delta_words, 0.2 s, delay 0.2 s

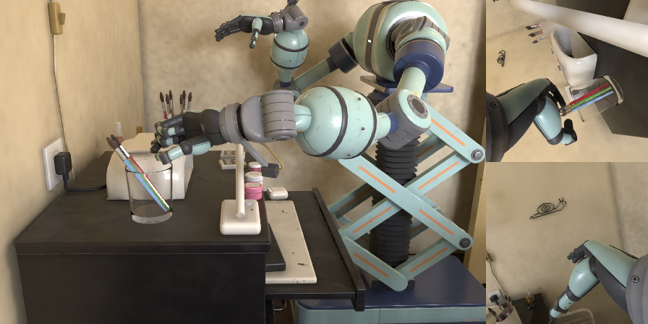R -23 61 1437, -51 53 -68, -86 -30 41, 96, tips 15 -12 123, 21 106 124, 4 106 125, -13 107 122. L -152 216 743, -90 30 -33, 35 0 -94, 17, tips 17 -25 106, 17 -70 108, 6 -43 74, -10 -40 66. Camera 439, 0 29 96, 100 0 0

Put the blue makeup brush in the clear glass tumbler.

R right 0 tipaway 0 L right 46 up 59 away 17 tipaway 3 tipright 7 open 1t500500501i500500500m500500500r500500499
